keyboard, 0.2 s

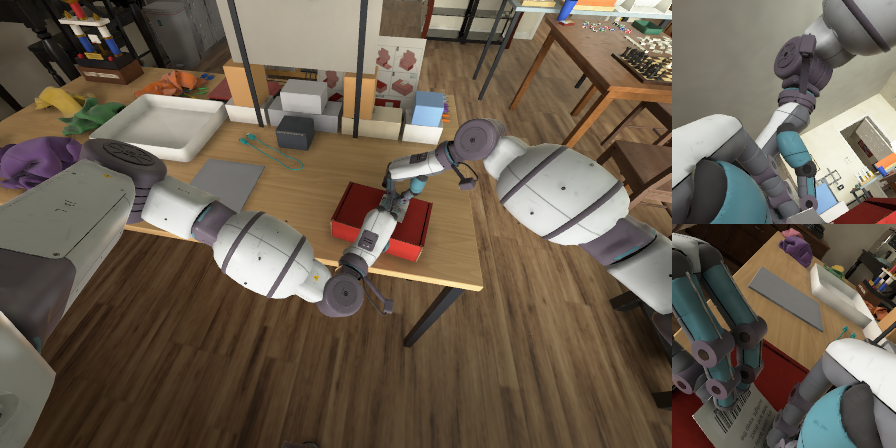R 170 534 497, -5 100 5, -93 -6 36, 0, tips 20 53 151, 30 64 154, 6 61 153. L 137 520 420, 39 51 77, -23 86 -45, 0, tips 23 -48 153, 30 -68 154, 6 -67 155. Base. Camera 631, 0 79 61, 100 0 0

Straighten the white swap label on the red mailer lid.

L> d1 r2 w1 z2 thumb 0 3 0 index 0 -3 0 middle 0 -2 0
